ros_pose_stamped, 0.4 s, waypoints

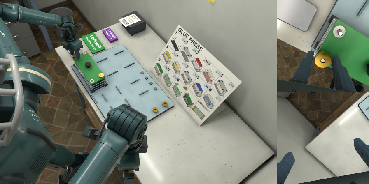R 404 -102 437, 0 0 -100, 0 100 0, 110. L 160 572 108, 0 0 -100, 72 -69 0, 35. Base. Camera 393 -297 1054, 7 54 -84, 100 -8 4
right_pose: {position: {x: 0.4040, y: -0.1024, z: 0.4367}, orientation: {x: 0.001, y: 1.000, z: 0.000, w: 0.000}}
right_gripper: {position: 0.1100}
left_pose: {position: {x: 0.1597, y: 0.5720, z: 0.1076}, orientation: {x: 0.920, y: 0.392, z: 0.000, w: 0.000}}
left_gripper: {position: 0.0346}
base: {forward: 0.0000, left: 0.0000, turn_left: 0.000}

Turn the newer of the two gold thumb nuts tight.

right_pose: {position: {x: 0.4039, y: -0.1023, z: 0.4368}, orientation: {x: 0.001, y: 1.000, z: 0.000, w: 0.000}}
left_pose: {position: {x: 0.1599, y: 0.5714, z: 0.1084}, orientation: {x: 0.635, y: 0.772, z: 0.000, w: 0.001}}
base: {forward: 0.0003, left: -0.0001, turn_left: 0.000}
